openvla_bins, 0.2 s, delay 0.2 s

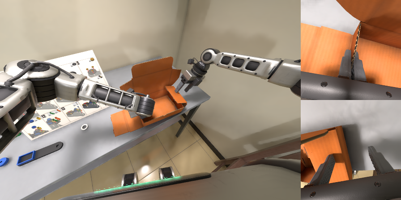R 180 -57 571, -35 61 71, 86 -10 51, 69. L -67 54 551, -24 15 96, 90 -34 27, 2. Base. Head -8 52. Camera 493, 0 -62 -78

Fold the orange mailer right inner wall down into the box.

119 131 128 137 127 134 165 128 128 128 128 128 128 0 128 128 128 128 128
